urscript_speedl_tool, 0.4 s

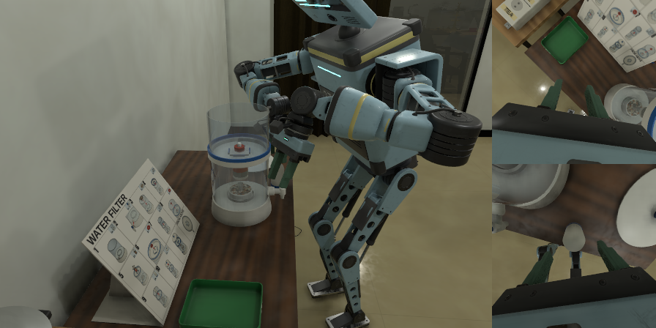R 112 616 1266, 0 100 0, -43 0 90, 85. L 71 447 780, -36 91 -19, -47 0 88, 44. Base. Camera 761, -1 46 89, 100 3 0

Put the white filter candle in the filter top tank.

speedl(in_tool([0.000, -0.002, 0.039, 0.00, 0.00, 0.00]), a=5) # right
rq_move(58) # right
speedl(in_tool([-0.001, -0.001, 0.001, 0.00, 0.00, 0.00]), a=5) # left
rq_move(153) # left
set_base([0.000, 0.000, 0.000])
